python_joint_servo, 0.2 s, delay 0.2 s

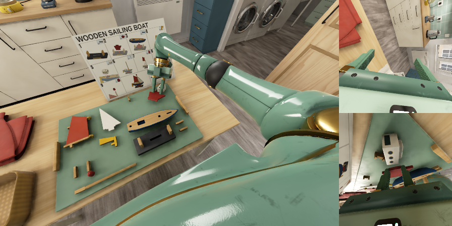R joints 77 19 -56 49 137 -133 119, 565 -155 53, -41 40 -82, -69 -72 0, 31. L joints 85 29 -2 90 90 -147 121, 635 397 430, 76 -1 -64, 55 -50 66, 110. Torso joints 248. Base. Camera 167 -30 488, 48 -24 -84, -44 -90 0
right.servo_j([1.336, 0.335, -0.973, 0.848, 2.399, -2.319, 2.084])
right.gripper.move(0.031)
left.servo_j([1.492, 0.507, -0.038, 1.563, 1.570, -2.571, 2.120])
left.gripper.move(0.110)
torso.move(0.248)
base.move(0.000, 0.000, 0.000)

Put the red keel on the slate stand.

right.servo_j([1.342, 0.332, -0.976, 0.841, 2.409, -2.327, 2.087])
right.gripper.move(0.021)
